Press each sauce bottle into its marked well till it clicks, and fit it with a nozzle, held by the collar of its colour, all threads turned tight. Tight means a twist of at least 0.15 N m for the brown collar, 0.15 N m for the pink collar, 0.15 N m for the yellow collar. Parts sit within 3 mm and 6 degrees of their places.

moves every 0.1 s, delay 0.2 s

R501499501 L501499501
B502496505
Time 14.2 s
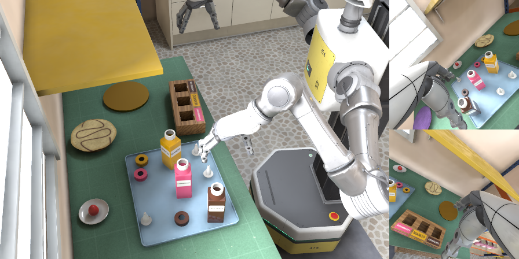C545 R504662532500600500400500494104t509490633i525612635m507613635r489613631e537636617 L521681409500600500600500506104t509510633i525388635m507387635r489387631e606688378

B507488517
B515476534
B522465549
B528456561
B531451568
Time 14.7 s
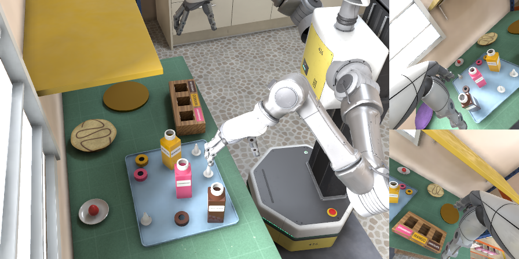C545 R499662527500600500401500485104t509490633i525612635m507613635r489613631e524637616 L527682407500600500599500515104t509510633i525388635m507387635r489387631e613687384

B532450570
B531453568
B527458561
B522466549
B515476533
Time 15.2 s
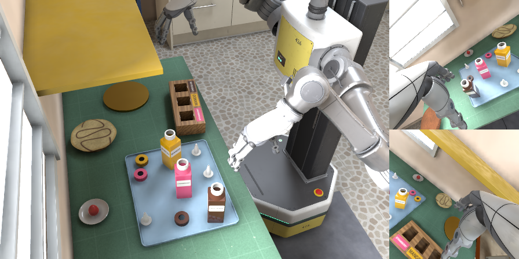C545 R485662515500600500408500462104t509490633i525612635m507613635r489613631e488636606 L541681405500600500592500538104t509510633i525388635m507387635r489387631e632688403

B507488516
hold
hold
hold
hold
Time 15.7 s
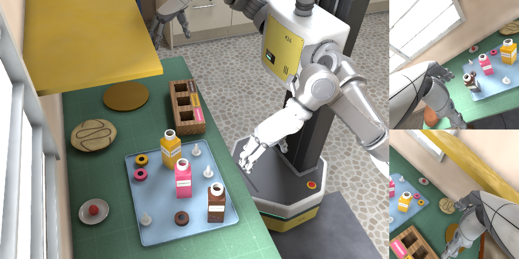C545 R482662512500600500410500456104t509490633i525612635m507613635r489613631e480636603 L545681405500600500590500544104t509510633i525388635m507387635r489387631e635688409

hold
hold
hold
hold
hold
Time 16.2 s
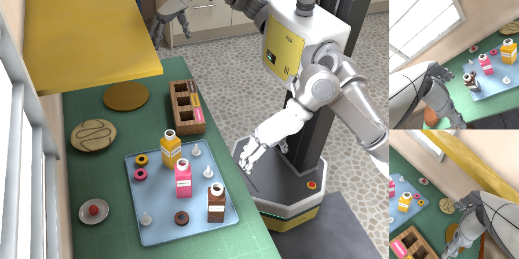C545 R482662512500600500410500456104t509490633i525612635m507613635r489613631e480636603 L545681405500600500590500544104t509510633i525388635m507387635r489387631e635688409

hold
R500501502 L500500502
R500505502e500507499 L501505502e499506500
R501512502e500515499 L501512501e499514500
R501520501e500522498 L501520501e498521500
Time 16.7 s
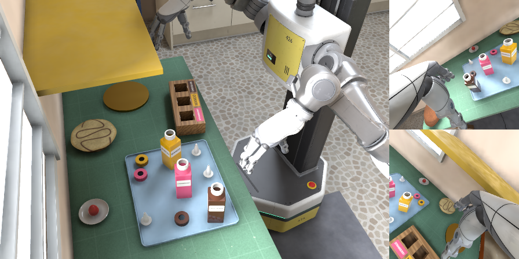C545 R482663512500600500410500456104t509490633i525612635m507613635r489613631e480637603 L545682405500600500590500544104t509510633i525388635m507387635r489387631e635688409

R500526501e499526499 L500525501e499526500
R500529501e498527499 L500528502e500528500
R501524502e499524499 L501524502e499525500
R501521502e499523499 L501521502e499522500
R501518502e500522499 L501518502e498520500
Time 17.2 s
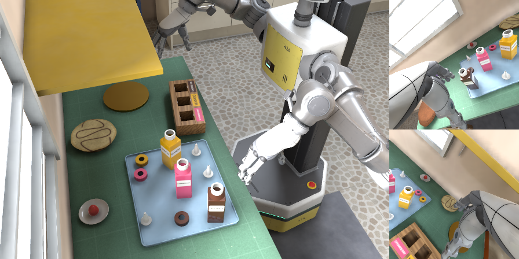C545 R482676512500600500410500456104t509490633i525612635m507613635r489613631e480649603 L545696405500600500590500544104t509510633i525388635m507387635r489387631e636701409

R500520502e500523499 L500520501e498522500
R500521501e500523499 L500521501e498523500
R501519501e500522498 L501518501e498521500
R501511501e501516498 L501511502e497514499
L501503502
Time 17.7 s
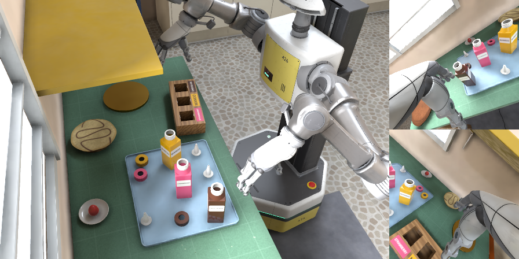C545 R482687512500600500410500456104t509490633i525612635m507613635r489613631e480661603 L545707405500600500590500544104t509510633i525388635m507387635r489387631e635712409

hold
hold
hold
hold
R500500508 L494495501500501500500t500497501i500503501m500503500r500503500e499488499
R500500515 L488491500500502500500t501494501i500506501m500506500r500506500e498479500
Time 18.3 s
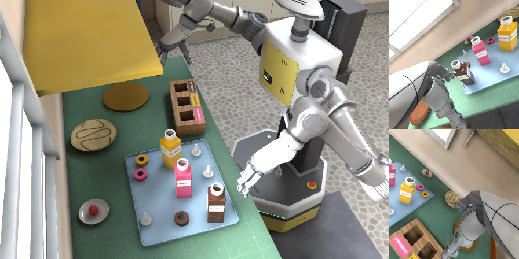C545 R482688512500600500410500456104t509490633i525612635m507613635r489613631e480662603 L545708405500600500590500544104t509510633i525388635m507387635r489387631e635714409

R498499523 L485489500499503500500t501491500i500509500m500509500r500509500e493482499
R497499529 L485490500499504501500t502491500i500509500m500505500r500505500
R497499535 L485492500500504501500t500489501i500504501m500504500r500505500
R497499540 L485492499500504501500t500501500i500499500m500501500r500501500
R497499546 L486494500500505500500t500500499i500502499m500504500r500504500
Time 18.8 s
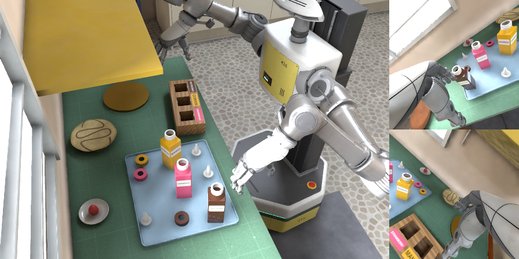C545 R481688522500600500410500456104t509490633i525612635m507613635r489613631e480665614 L538704404500600500592500539086t510499634i525399636m506396635r489395631e631707408

R496500550 L486495500500506500500t500485500i500507500m500505500
R496499553 L486496500500506500500t500501500i500498500m500501500r500501500
R495499554 L487496499499506501500t500503500i500499500m500501500r500501500
R495499556e516507555 L487497499499507501500
R496499557 L487497500500507500500
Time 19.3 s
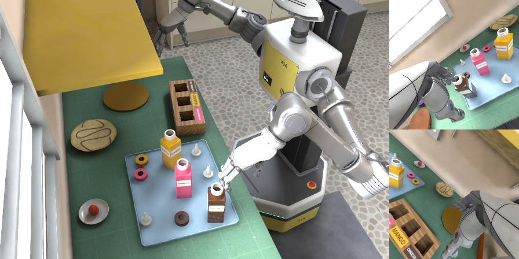C545 R479688546499600500410499456104t509490633i525612635m507613635r489613631e484669640 L530702403501600501595499530077t511493635i525400636m506400635r489399631e621707407

R496500558 L487498500500507500500
R495500557 L488500500499507500500
R495499554 L488500500499507500500
R496499552 L489501499500508501500
R496499550 L490502499500507501500
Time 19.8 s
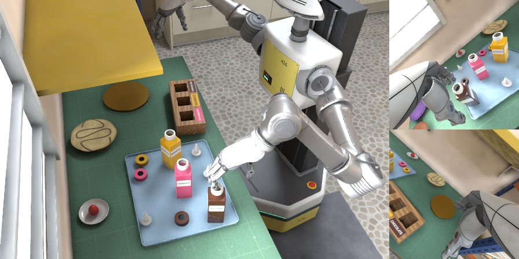C545 R477688576500600500410499456104t509490633i525612635m507613635r489613631e500673669 L523701403500600500598500517081t511498634i525400636m506400635r489400631e614707407

R496499547 L490503499500507500500
R497499543 L491502499500506500500
R497499539 L493503500500505500500
R498499534 L494503500500504500500
R498500530 L495502499500504501500
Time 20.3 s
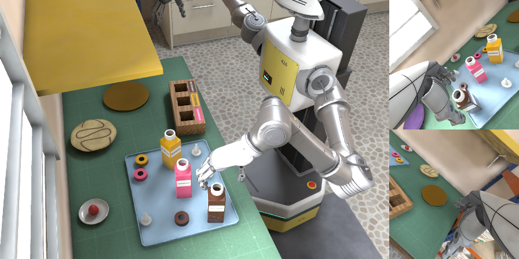C545 R475688600500600500410500456104t509490633i525612635m507613635r489613631e524674688 L517703402500600500600500505081t511498634i525400636m506400635r489400631e608709408

R498500524 L496502499500503501500
R499499519 L496503500500502500500
R500499514 L497503500499502500500
R500500509 L498502500499502500500
L500501500
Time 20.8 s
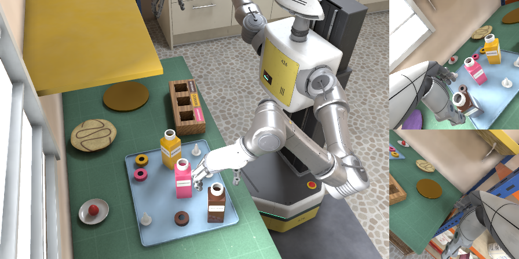C545 R474688613500600500410500456104t509490633i525612635m507613635r489613631e538672693 L515704402500600500600500499081t511498634i525400636m506400635r489400631e606710408

R501499501
hold
hold
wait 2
R501499501
R502499501 L502499501
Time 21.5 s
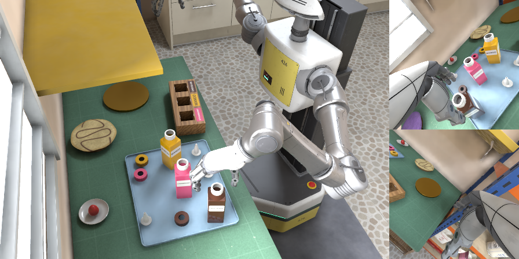C545 R474688615500600500410500456104t509490633i525612635m507613635r489613631e539672694 L514705402500600500600500498081t511498634i525400636m506400635r489400631e606710408

hold
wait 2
L501504500m500502500r500502500
L501510500501500500500t501497500i500504500m500505500r500505500
L501516500m500505500r500505500
L501519500t501496500i500504500m500505500r500505500
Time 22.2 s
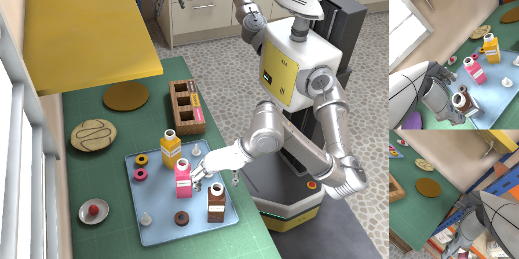C545 R474688615500600500410500456104t509490633i525612635m507613635r489613631e539672694 L514706402500600500600500498080t511498634i525400636m506401635r489401631e607711408

L501521500t501496500i500504500m500505500r500505500
L501521500t501496500i500504500m500505500r500505500
L501520501t501496500i500504500m500505500r500505500
L501517501t501496500i500504500m500505500r500505500
L501512501t501496500i500504500m500505500r500505500
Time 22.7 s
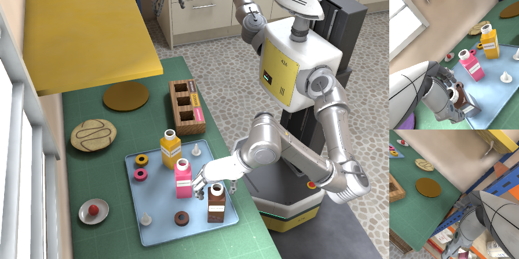C545 R475688615500600500410500456104t509490633i525612635m507613635r489613631e539672694 L514717402500600500600500498067t512491634i525407636m506410635r489409631e611717408

L501507500t501496500i500504500m500505500r500505500
L501503500t501496500i500505500m500505500r500505500
Lt501496500i500505500m500505500r500505500
Lt501496500i500505500m500505500r500505500
Lt501496500i500505500m500505500r500505500
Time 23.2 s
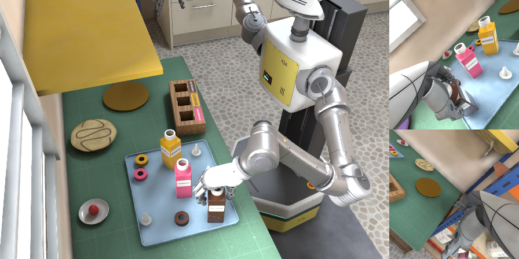C545 R475688615500600500410500456104t509490633i525612635m507613635r489613631e539672694 L514722402500600501600500498053t513485634i525414636m506418635r489417631e612719408

Lt500501500i500506500m501500500r500505500
Lt500501500i500506500r499500500
Li500503500m500499500r500499500
Lt501482498i500507499m499506499r500502499
Lt503466492i499516496m499511497r500504499
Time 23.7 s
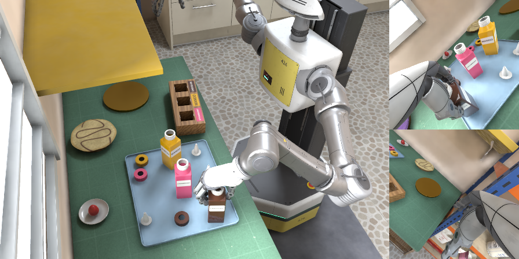C545 R474688615500600500410500456104t509490633i525612635m507613635r489613631e539672694 L514722402500600501600500498049t513486634i525421636m507420636r488421631e612719408

Lt505455486i498523493m500513496r500506499
L500498501t504458487
L500493501t504457486i497525492m500515496r500506499
L501485500t504457486
L501474500t504457485i498525492r500506499
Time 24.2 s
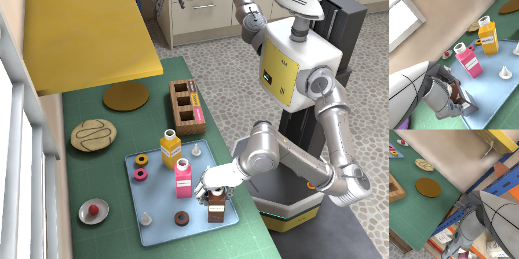C545 R475688615500600500410500456104t509490633i525612635m507613635r489613631e539672694 L514722402500600501600500498043t513481634i525422636m507422635r489422631e611719408

L501466504t504457485r500506499
L498468517t504457485
L494475532500499501500t504457485
L490482546500498501500t504457485r500507498
L488485555500498500500t504457485
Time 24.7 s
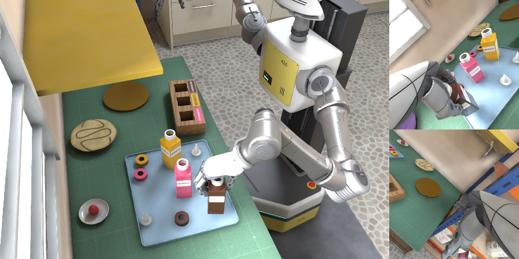C545 R475688615500600500410500456104t509490633i525612635m507613635r489613631e539672694 L514709406500600501600500498042t513481634i525423635m507422636r489422631e606712408

L488489560500498500500t504457485
L488491562500498500500t504457485m499514495
L487494563500498500500t504457485
L486494563500498500500t504457485e466490508
Re496502500 L487495563501498500500t504457485e469484509
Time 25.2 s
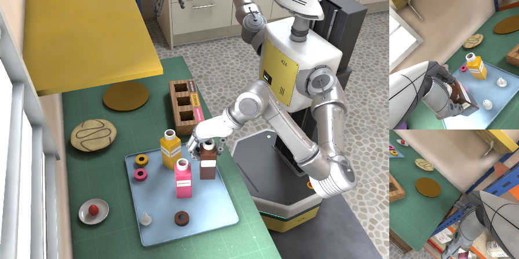C545 R474688615500600500410500456104t509490633i525612635m507613635r489613631e539672694 L507704436500600500600500502042t513481634i525423635m507422636r488422631e593709410

L488496563501498500500t504457485e467482511
L488497563t504457485e467478513
L487497563501498501500t504457485e463478517
L487496562501498501500t504457485e464472520
L487497562500498500500t504457485e461473524
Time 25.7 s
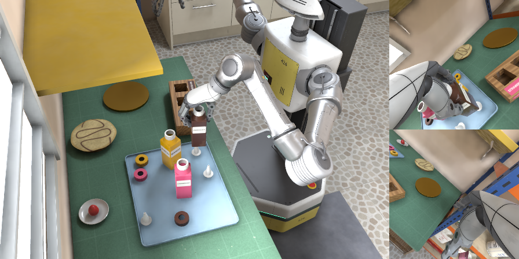C545 R474688615500600500410500456104t509490633i525612635m507613635r489613631e539672694 L501703469500600500600500506042t513481634i525423635m506422635r488422631e576699417

L487497562500498500500t504457485e457479529
L487497563t504457485e461473532
L487497562501498501500t504457485e463473535
L488497562501498501500t504457485e461479540
L488498562501498501500t504457485e466474543
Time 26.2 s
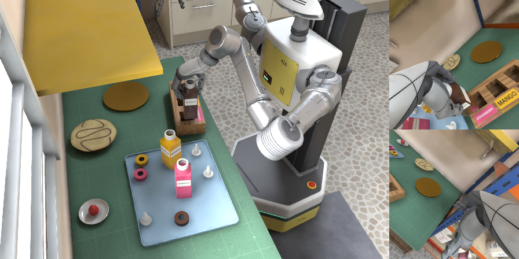C545 R474688615500600500410500456104t509490633i525612635m507613635r489613631e539672694 L493702502500600500600500510042t513481634i525423635m506422635r488422631e555684433

L488499561500498500500t504457485e470473545
L489500557500498500500t503457485e472480545
L490502551501498501500t503457485
L492504538t503457485
L495505526t503457485
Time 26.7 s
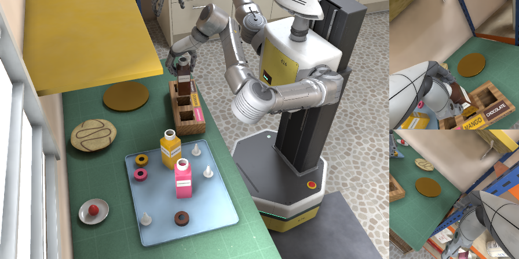C545 R474688615500600500410500456104t509490633i525612635m507613635r489613631e538672694 L487703534501600500599500514042t513481634i525423635m506422635r488422631e539673457

L498502512t503457485
L501500503t503457485r501506499
L502498499t503456485
Lt503456485
Lt503456485
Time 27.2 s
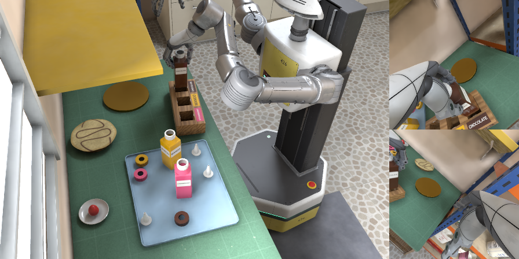C545 R474688615500600500410500456104t509490633i525612635m507613635r489613631e538672694 L485705544500600500599500515043t513482634i525423635m506422635r489422631e536674463

Lt503456485
L501498499500499500500t503456485
Lt503456485
Lt503456485
Lt503456485
Lt503456485
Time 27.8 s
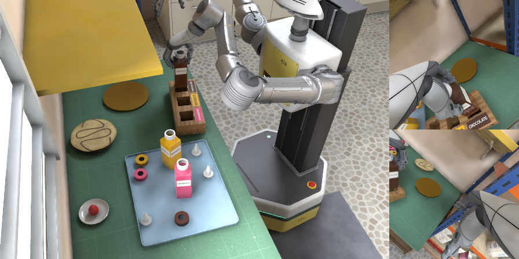C545 R474688615500600500410500456104t509490633i525612635m507613635r489613631e538672694 L485705544500600501599500515043t513482634i525422635m506422635r489422631e536674463

Lt503456485
L502500498t503456485
L503504497500501500500t503456485
L503509497t503456485
L502512498t503456485
L501514499t503456485
L501516500t503456485
L502518500t503456485
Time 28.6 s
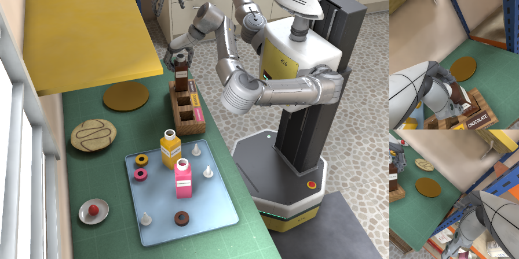C545 R474688615500600500410500456104t509490633i525612635m507613635r489613631e538672694 L485710543500600501599500515043t513482634i525422635m506422635r489422631e535678461

L502518499t503456485
L501519499t503456485
L502524499t503456485
L502522500t503456485
Lt505456486r499506499
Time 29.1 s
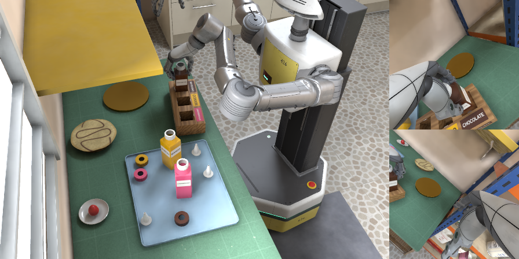C545 R474688615500600500410500456104t509490633i525612635m507613635r489613631e538672694 L485719543499600501599501515043t513482634i525423635m506422635r489422631e534684460

Lt505456486
Lt505457486
Lt505457486
L502514498t502477496i499513498m500507499r500503500
L502503498499500499500t500499500i500500501m500500501r501500500
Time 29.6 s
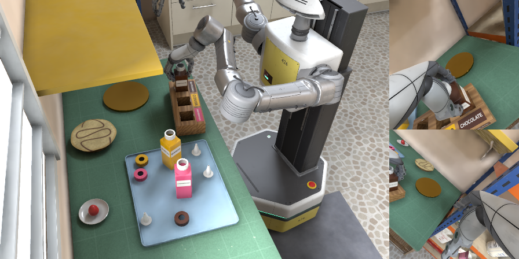C545 R475688615500600500410500456104t509490633i525612635m507613635r489613631e538672694 L485720543499600501599501514043t513482633i525422635m507422635r489422631e534684460

L502497499499500499500t500501500i500499500m500499500r500499500
L502496499
L503494499t500499500i500499500m500499500r500499500
L503490499t500499500i500499500m500499500r500498500
L502484500t500503500i500495500m500495500r500495500
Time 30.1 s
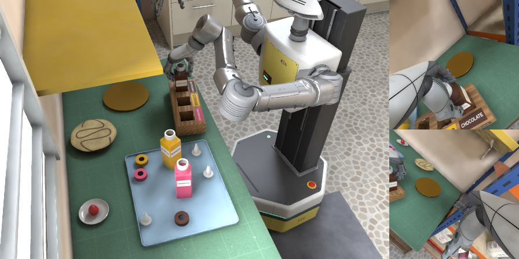C545 R474688615500600500410500456104t509490633i525612635m507613635r489613631e538673694 L485719543500600500599500514048t513484634i526420636m507420635r489420631e534683461

L501476500t499506500i499491500m500491500r500491500
L501467500t499507500i499489500m500489500r500490500
L501459500t499508500i499490500m500489500r500489500e506474506
L501461491500499500500t499508500i500490500m500490500r500490500
L500470476500496500500t499507500m500493500r500492500e514482489
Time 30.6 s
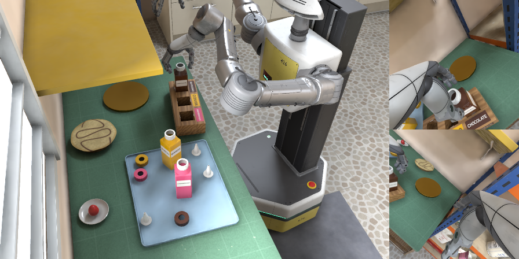C545 R474688615500600500410500456104t509490633i525612635m507613635r489613631e538672694 L485705543500600500599500514067t512491634i525408636m507407635r489408632e536674462

L499481459500493500500e523481477
L498489448500490500500e526485471
L498494442500488500500
L497500439500488500500
L497503437499488500500
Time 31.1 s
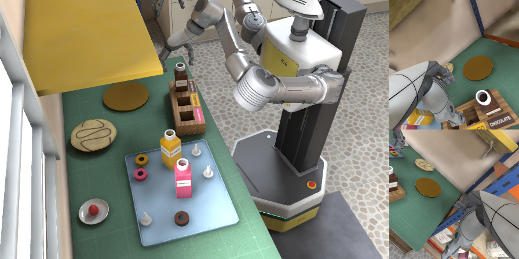C545 R474688615500600500410500456104t509490633i525612635m507613635r489613631e538672694 L484696522500600500596500528081t511498634i525401636m507401635r489400632e547667450

L497505436499488500500t500499500
L497505436499488501500
L497507436500488501500
L497508437500488500500e523510477
L497509437499488500500e521509481
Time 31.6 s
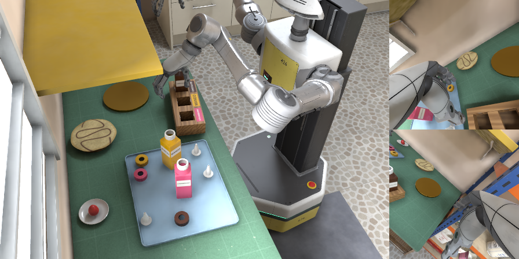C545 R474688615500600500410500456104t509490633i525612635m507613635r489613631e539672694 L481698489500600500588500548081t511498634i525401636m507401635r489400632e559673434

L498508440499488500500e519508484
L498509445499488500500
L499508455499490500500
L500506467499493501500
L500504480500496501500
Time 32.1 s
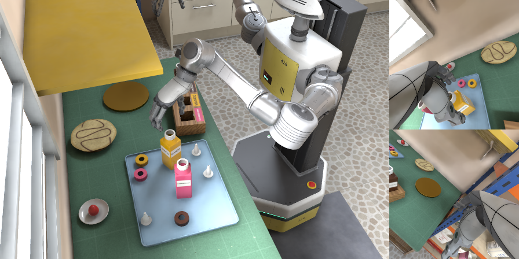C545 R474688615500600500410500456104t509490633i525612635m507613635r489613631e539672694 L478703459501600500576500565080t511498634i525401636m507401635r489400632e569677426

L501501491
hold
L501499501499500500500
hold
L501499500
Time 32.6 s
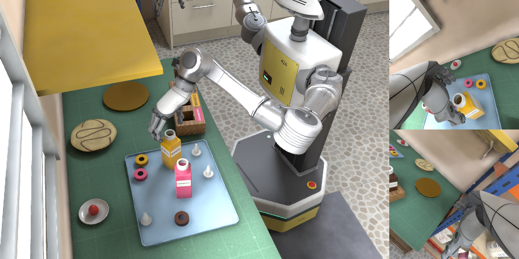C545 R474688615500600500410500456104t509490633i525612635m507613635r489613631e539672694 L478704454500600500573500568080t511498634i525401636m507401635r489400632e570678424

L502502499t501495500i500501499m500504500r500503500
L502507500501500500500t501494500i500503499m500505500r500504500
L502514500t501494500i500504500m500505500r500504500
L502519500t501494500i500506500m500505500r500504500
L502521499500499500500t501495500i500506500m500505500r500505500
